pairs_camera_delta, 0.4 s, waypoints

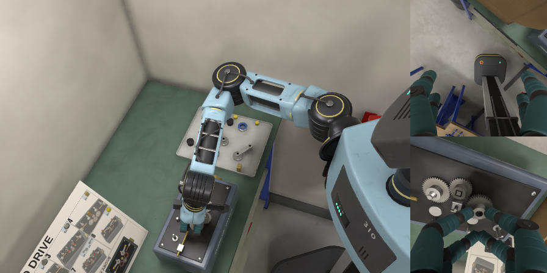R -42 240 1028, -12 56 82, -6 82 -57, 12, tips 19 -13 131, 19 15 131, -19 5 128, -19 -6 128. L 104 386 650, 10 57 82, -25 -78 57, 112, tips 19 66 131, 19 -66 131, -19 -66 131, -19 66 131. Base. Camera 1978, -10 -57 -82

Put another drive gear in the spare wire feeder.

R: position x=+2 y=+6 z=+8 grip=-12 thumb thumb_x=+0 thumb_y=+14 thumb_z=-6 index index_x=+0 index_y=-23 index_z=-11 middle middle_x=+0 middle_y=-14 middle_z=-7 ring ring_x=+0 ring_y=+13 ring_z=-7 | L: position x=+0 y=+0 z=+0 rotation rx=+0.0 ry=-0.1 rz=+0.0 | base forward=+0 left=+0 turn_left=+0.0
